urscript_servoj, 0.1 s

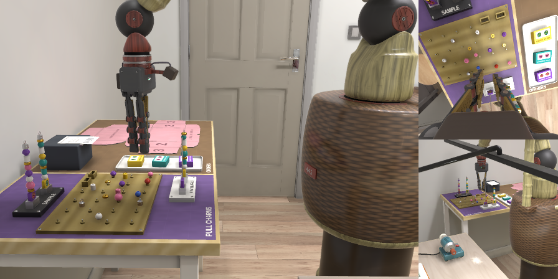R joints 4 25 33 83 0 40 22, 628 -41 124, -2 0 -100, -43 -90 1, 23. Torso joints 269. Base. Camera 661 808 368, -22 -94 -27, -97 22 1
servoj([0.0705, 0.4347, 0.5702, 1.4567, -0.0002, 0.6908, 0.3789])
rq_move(211)
set_torso([0.269])
set_base([0.000, 0.000, 0.0000])

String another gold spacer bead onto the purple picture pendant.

servoj([0.0472, 0.5660, 0.5417, 1.3310, -0.0013, 0.7062, 0.5078])
rq_move(221)
set_base([0.000, 0.000, 0.0001])
